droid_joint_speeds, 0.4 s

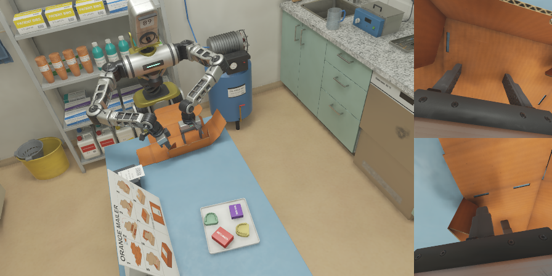R joints 76 31 -80 85 88 -76 -36, 500 -81 42, 2 30 -95, -100 5 0, 0. L joints 95 18 -112 86 -84 70 64, 464 53 15, 0 0 -100, -5 -100 0, 80. Torso joints 398. Base. Camera 1748 -256 1165, -72 22 -66, 38 92 -11

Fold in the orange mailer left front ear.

[-0.02, -0.21, -0.01, -0.27, -0.03, 0.03, -0.07, 1.00, 0.00, 0.00, 0.00, 0.00, 0.00, 0.00, 0.00, 0.27, 0.000, 0.000, 0.000, 0.000]
